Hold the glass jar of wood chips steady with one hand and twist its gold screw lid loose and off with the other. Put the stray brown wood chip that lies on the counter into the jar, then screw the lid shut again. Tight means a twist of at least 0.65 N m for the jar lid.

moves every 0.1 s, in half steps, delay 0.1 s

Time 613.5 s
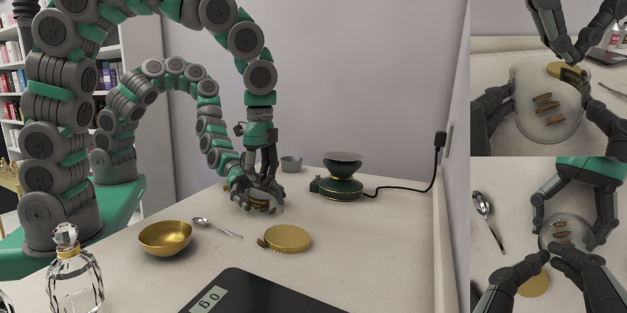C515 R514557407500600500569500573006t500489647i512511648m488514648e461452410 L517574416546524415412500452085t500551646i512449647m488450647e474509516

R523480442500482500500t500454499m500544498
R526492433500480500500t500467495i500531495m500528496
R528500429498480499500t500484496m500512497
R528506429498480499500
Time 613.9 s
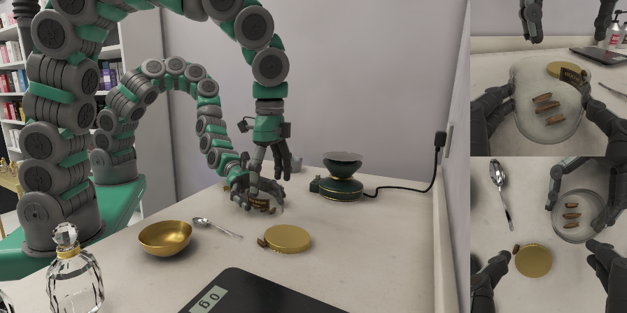C515 R519553395500600501559500581108t500436648i512561648m488563648e464451401 L517574416546524415412500452085t500551646i512449647m488450647e474509516

R527514431500480500500
R523532442500480500500t500500499
R519548456498482499500
R512548473498484499500
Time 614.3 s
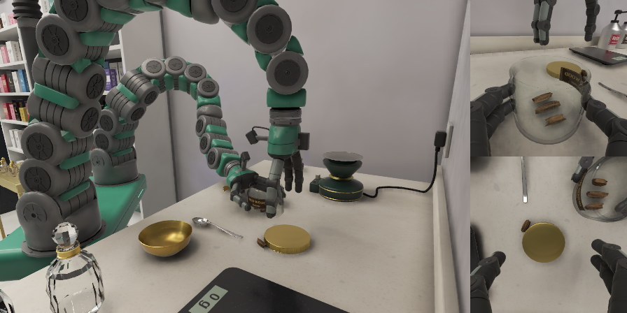C515 R524558382500600501546500589116t500432646i512565647m488566647e469455389 L517574416546524415412500452085t500551646i512449647m488450647e474509516

R504540488498488499500
R499524497
hold
R500500500500500500500
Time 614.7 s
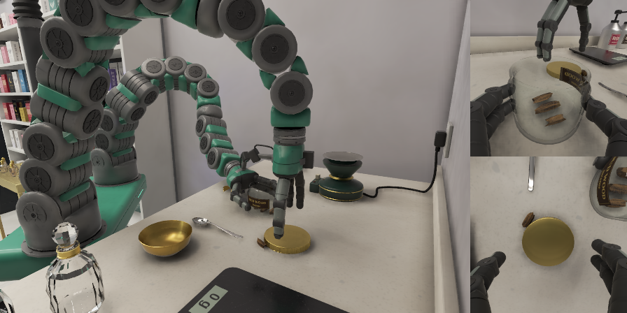C515 R525565379500600500540500592116t500433645i512565647m488566647e473460386 L517574416546524415412500452085t500551646i512449647m488450647e474509516

hold
hold
Rt500499500i500502500m500501500
Rt500496501i500504500m500504500
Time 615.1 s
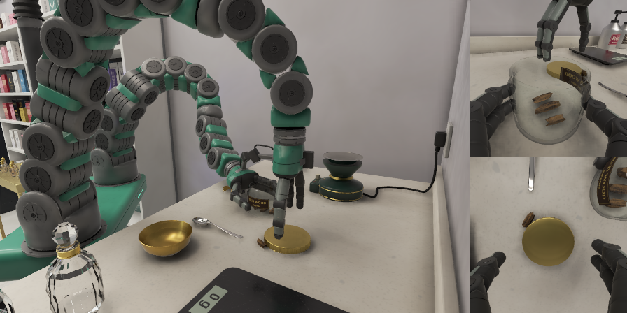C515 R525565379500600500540500592116t500432645i512565647m488566647e473460386 L517574416546524415412500452085t500551646i512449647m488450647e474509516

Rt500494500i500507500m500507500
Rt500494500i500506500m500507500
Ri500504500m500504500
hold
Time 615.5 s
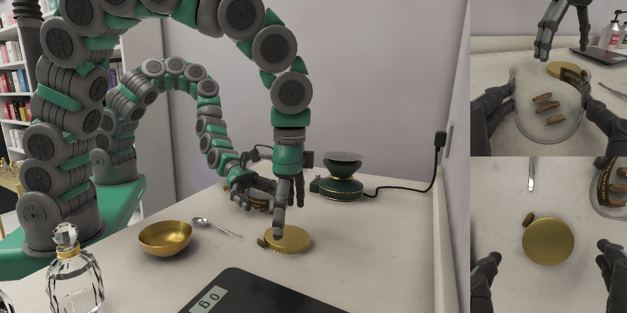C515 R525565379500600500540500592126t500426645i512573647m488574647e473460386 L517574416546524415412500452085t500551646i512449647m488450647e474509516

hold
hold
R500506500t500503500i500497500m500497500
R500512500t500505500i500495500m500495500
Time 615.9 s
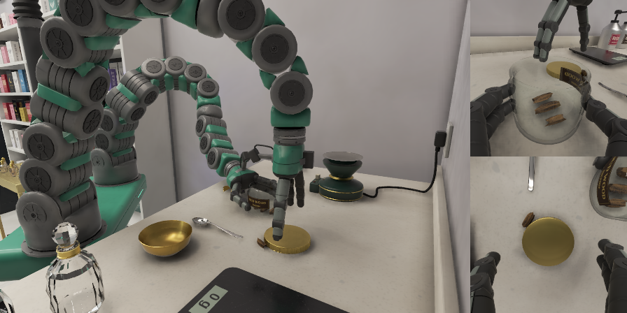C515 R525565379500600500540500592126t500425645i512574647m488574647e473460386 L517574416546524415412500452085t500551646i512449647m488450647e474509516

R500518500t500505500
R499522502t500504500i500496500m500496500
R499524502t500504500i500496500m500496500
R500524500i500496500m500496500
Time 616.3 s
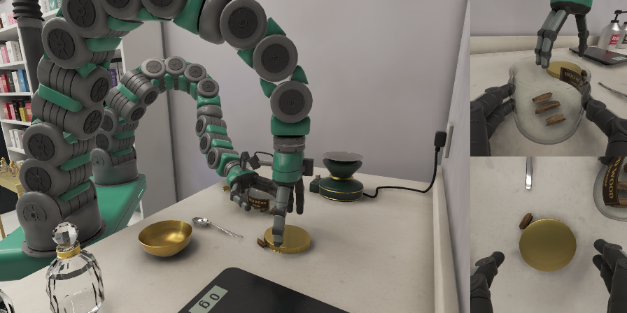C515 R525569380500600500540500592119t500431646i512568647m488568647e474462386 L517574416546524415412500452085t500551646i512449647m488450647e474509516

R500524500t500503500i500496500m500496500
R500524500t500503500i500496500m500496500
R501520498t500503500i500496500m500496500
R501514498t500503500i500496500m500496500
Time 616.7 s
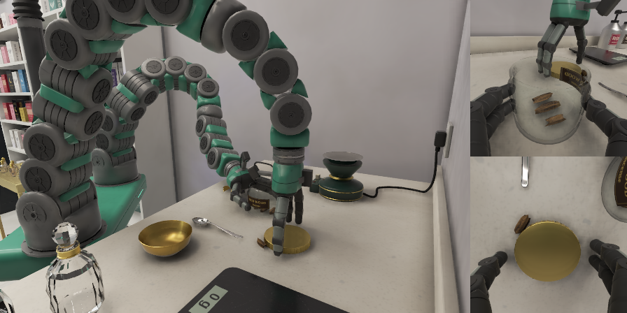C515 R525575380500600500540500592110t500435646i512562647m488563647e476465386 L517574416546524415412500452085t500551646i512449647m488450647e474509516

R500508500t500503500i500496500m500496500
Rt500503500i500496500m500496500
Rt500503500i500496500m500496500
Rt500503500i500496500m500496500
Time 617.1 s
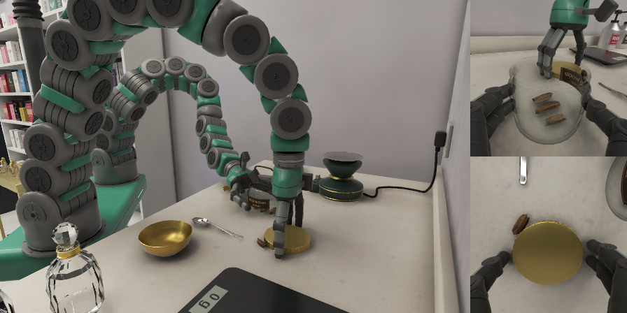C515 R525576379500600500540500592101t500439646i512558647m488558647e477466385 L517574416546524415412500452085t500551646i512449647m488450647e474509516

Rt500503500i500496500m500496500
Rt500503500i500496500m500496500
Rt500503500i500496500m500496500
Rt500503500i500496500m500496500
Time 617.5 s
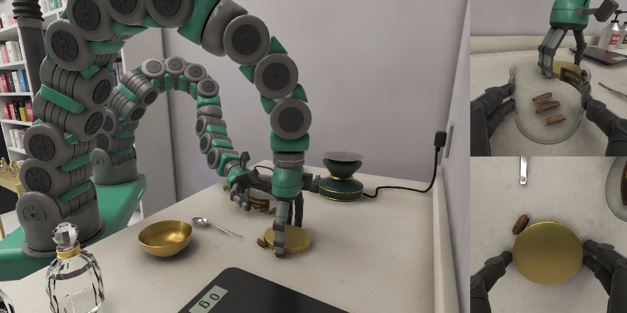C515 R525576379500600500540500592094t500443646i512554647m488554647e477466385 L517574416546524415412500452085t500551646i512449647m488450647e474509516

Rt500504500i500495500m500496500
Ri500495500m500495500
Rt500499500i500500499m500495500
Rt500500499i500499500m500499500
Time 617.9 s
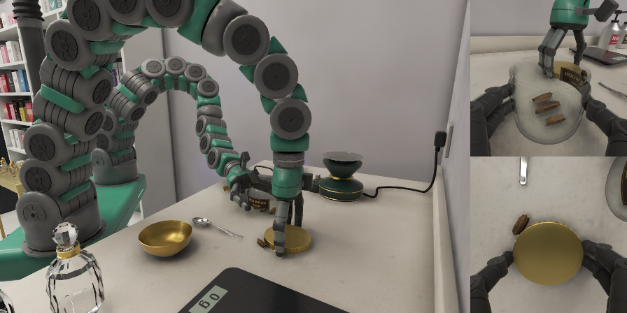C515 R525576379500600500540500592088t500445646i512551647m488551647e477466385 L517574416546524415412500452085t500551646i512449647m488450647e474509516

Rt500507500i500495500m500496500
Rt500515500i500490500m500492500
Rt500518500i500487500m500488500
hold
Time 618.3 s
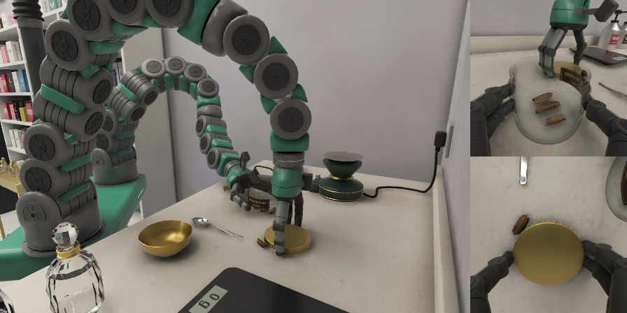C515 R525576379500600500540500592086t500447645i512550646m488550646e477466385 L517574416546524415412500452085t500551646i512449647m488450647e474509516

R502498501t500518500i500485500m500485500
R510486498500502500500
R522476498500508500500
R534480495500520500500
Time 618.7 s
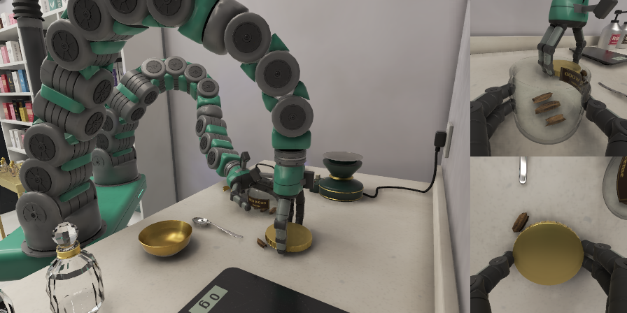C515 R526574379500600500541500591085t500447645i512549646m488549647e477465385 L517574416546524415412500452085t500551646i512449647m488450647e474509516

R541490495500530500500
R540498496500536500500
R541500495500538500500
R543500495498538499500
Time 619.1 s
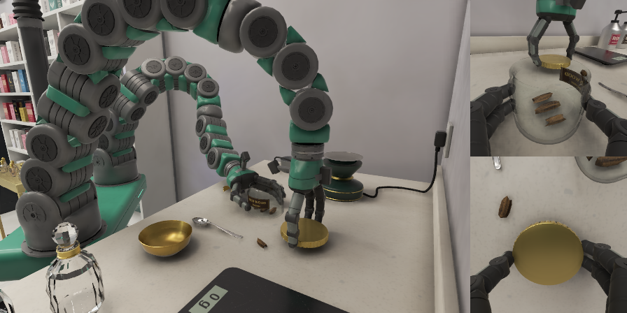C515 R535572378499600500560500580085t500447646i512549646m488549647e482467386 L517574416546525415412500452085t500551646i512449647m488450647e474509516

R541504495498536499500
R534512495501528498500
R522520496501520498500
R510518498
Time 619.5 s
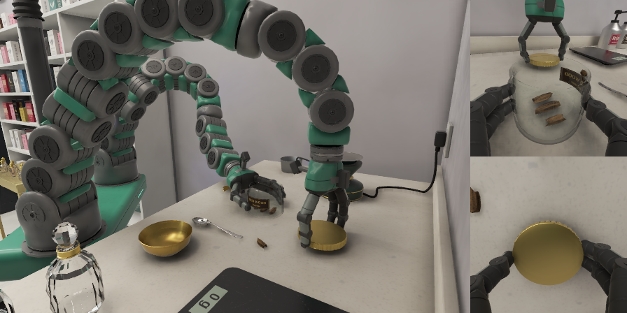C515 R543574377500600500577500564085t500447646i512549646m488549647e489470387 L517574416546525415412500452085t500551646i512449647m488450647e474509516

R503512499500504500500
R500506500
hold
hold
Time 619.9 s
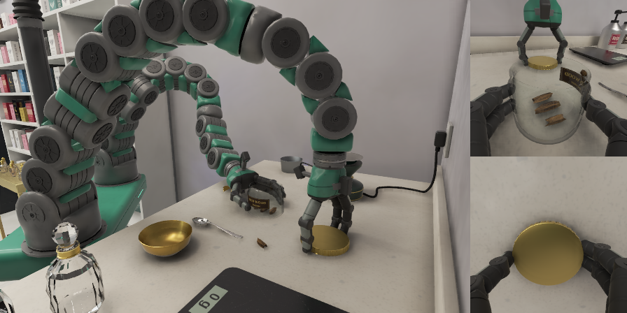C515 R543576377500600500579500561085t500447646i512549646m488549647e491472387 L517574416546524415412500452085t500551646i512449647m488450647e474509516

Rt500514500i500490500m500490500
R500498500t500505500i500497500m500497500
R500496500t500499500i500501500m500501500
R500494500t500499500i500501500m500501500
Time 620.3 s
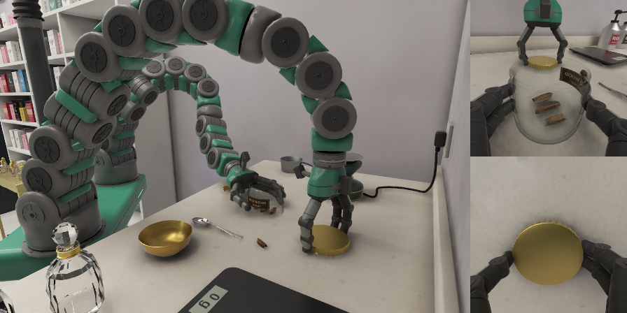C515 R543576377500600500579500561086t500446645i512549646m488549647e491472387 L517574416546524415412500452085t500551646i512449647m488450647e474509516

R500490500t500498500i500502500m500502500
R500480500t500498500i500502500m500502500
R500466500t500495500i500506500m500506500
R500458500t500494500i500508500m500508500
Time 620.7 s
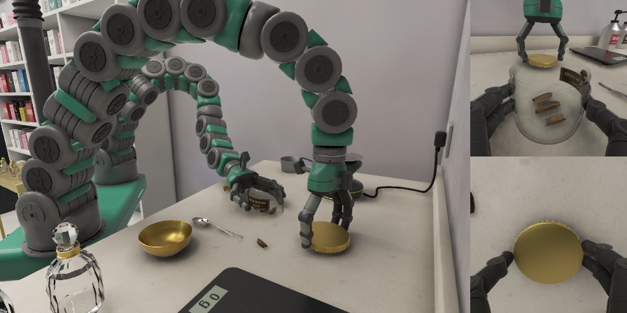C515 R543573377500600500579500561090t500444645i512551646m488551647e490471387 L517574416546524415412500452085t500551646i512449647m488450647e474509516

R500470500t500497500
hold
Rm500501500
R503500499
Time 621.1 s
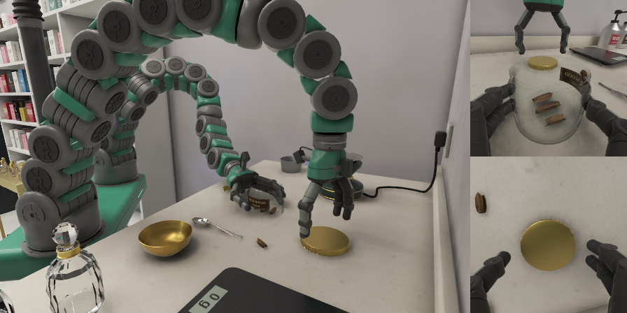C515 R543568377500600500579500561102t500440645i512559646m488559647e488468387 L517574416546524415412500452085t500551646i512449647m488450647e474509516

hold
hold
R491496500t500507500i500494500m500495500
R482492500500502500500t500512500i500488500m500489500
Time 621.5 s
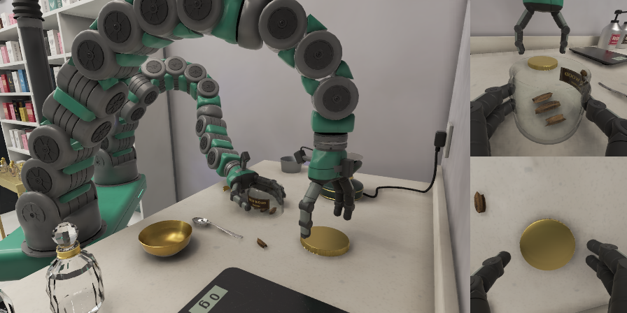C515 R543567377500600500579500561102t500440645i512559646m488559647e488468387 L517574416546524415412500452085t500551646i512449647m488450647e474509516

R471492499500504500500t500512500i500488500m500488500
R462496498500506500500i500488497m500488498
R457498500500508500500t500504500i500488491m500488492
R457498500500508500500t500504500i500487487m500487488e469482508
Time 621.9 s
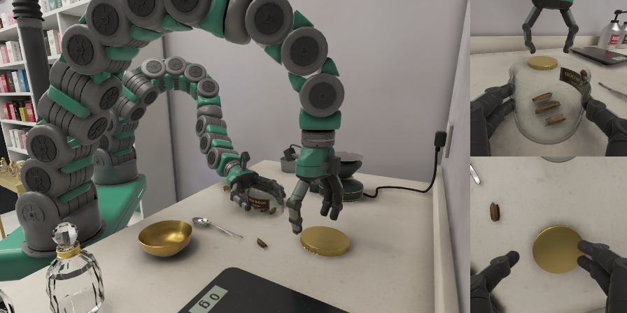C515 R537566377500600500581500558075t500452645i512544645m488545646e484465387 L517574416546524415412500452085t500551646i512449647m488450647e474509516

R455496499500506500500t500506496i500488487m500488486
R454500498501506503500t500508492i500496493m500496493
R458500498501506503500t500509488i500497496m500497495
R458500498500506500500t500511488i500502500m500502500
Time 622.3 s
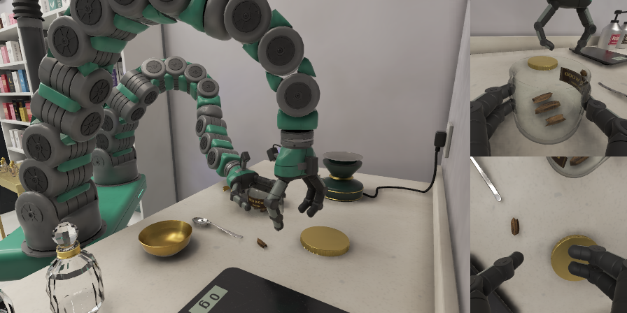C515 R527566377500600500584500555054t500460640i512531632m488532632e476461388 L517574416546524415412500452085t500551646i512449647m488450647e474509516

R455500499500506500500t500507498i500498499m500498499
R455502499500508500500t500497503m500499499
R458504498499508502500t500498500m500498499
R460506499499506502500t500501495i500499500
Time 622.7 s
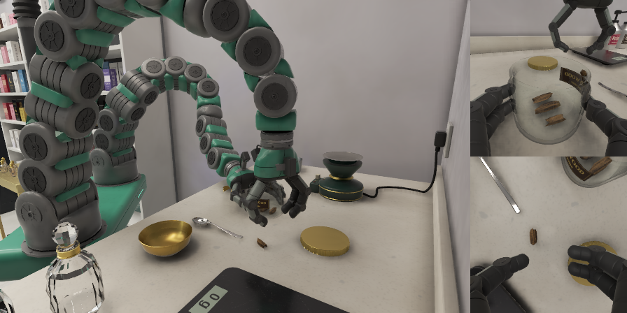C515 R518566376501600500587500550048t500465636i512530631m488531631e469458388 L517574416546524415412500452085t500551646i512449647m488450647e474509516

R469508499500504500500t500504494m500499500
R480508499500504500500t500502498i500498499m500497499
R489506499t500505499i500495498m500494498
R496504500t500499500i500499500m500499500
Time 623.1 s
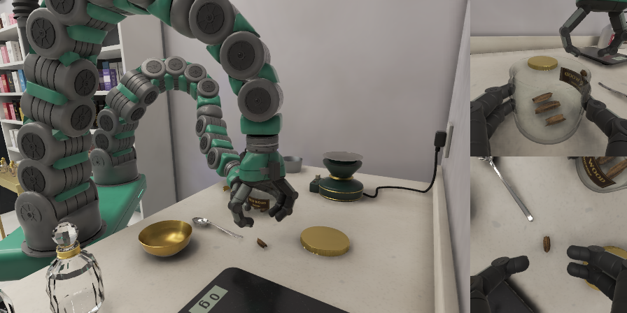C515 R512568376501600499588500547043t500468630i512529630m488529630e465457389 L517574416546524415412500452085t500551646i512449647m488450647e474509516

Rt500504498i500498500m500498500
Rt500499499i500503501m500503501
R500502500t500503500i500498501m500498501
R500512500t500505501i500496501m500496501
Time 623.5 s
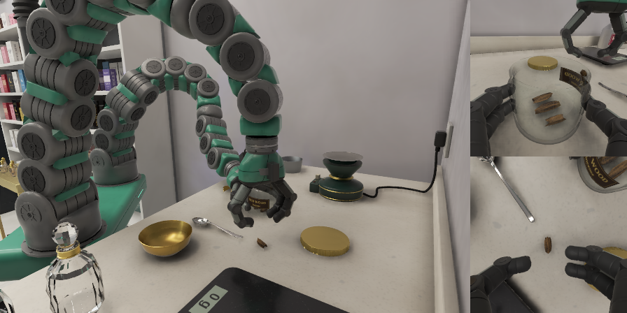C515 R512568376500600499588500547040t500470629i512528630m488528630e465458389 L517574416546524415412500452085t500551646i512449647m488450647e474509516

R498524499502502501500m500495500
R498540499502506501500t500504500i500495500m500495500
R498548499500508500500t500503500i500495500m500495500
R500544500i500495500m500495500
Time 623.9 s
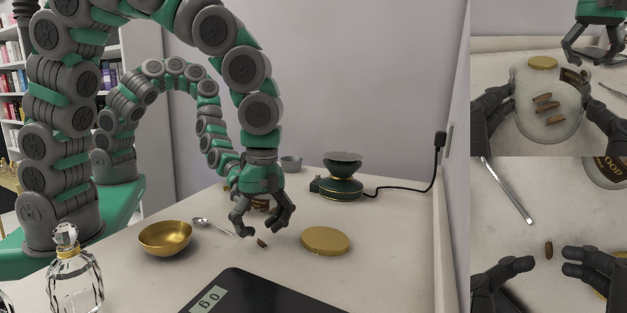C515 R512574376499600500590501545030t500475630i512523631m488522631e467460388 L517574416546524415412500452085t500551646i512449647m488450647e474509516

R503530499t500503500i500495500m500495500
R503514499t500503500i500495500m500495500
R500504500t500504500i500495500m500495500
R500500500t500504500i500495500m500495500
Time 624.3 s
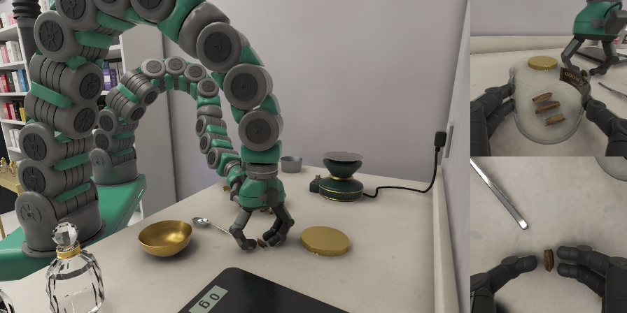C515 R512580376499600500590501544021t500479630i512517631m488517631e470464387 L517574416546524415412500452085t500551646i512449647m488450647e474509516

Rt500504500i500495500m500495500
Rt500504499i500495500m500495500
Rt500505499i500495500m500495500
Rt500505500i500495500m500495500
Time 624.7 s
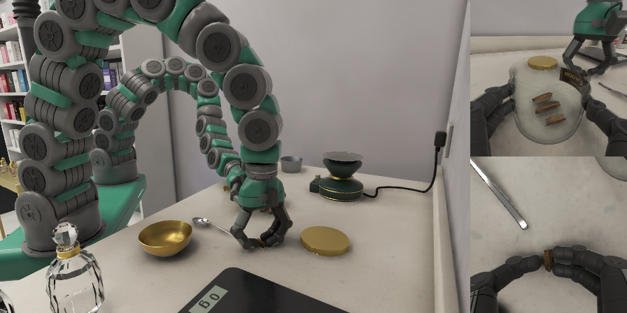C515 R512580376500600500590500544010t500483630i512511631m488511631e470464387 L517574416546524415412500452085t500551646i512449647m488450647e474509516

Rt500504500i500495500m500495500
Rt500500499i500499499m500499499
Rt500502498i500498498m500498498
Rt500504497i500496497m500496497
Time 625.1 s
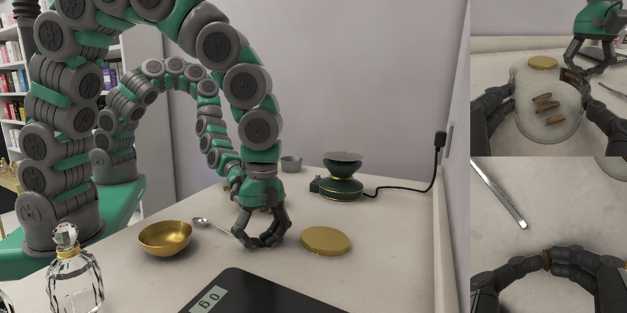C515 R512580376500600500590500544006t500485630i512509631m488509631e470464387 L517574416546524415412500452085t500551646i512449647m488450647e474509516

R500500500
R500492500t500505498i500496498m500495498
R500480500i500496498
R500454500t500505498
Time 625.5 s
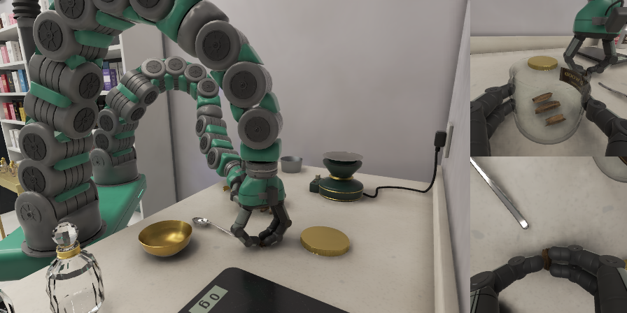C515 R512579376500600500590500544003t500487629i512507630m488508630e470464387 L517574416546524415412500452085t500551646i512449647m488450647e474509516

R500436500i500497500m500497499
R500452500t500502499m500498499
Rt500502499i500497499m500497499
Rt500503499
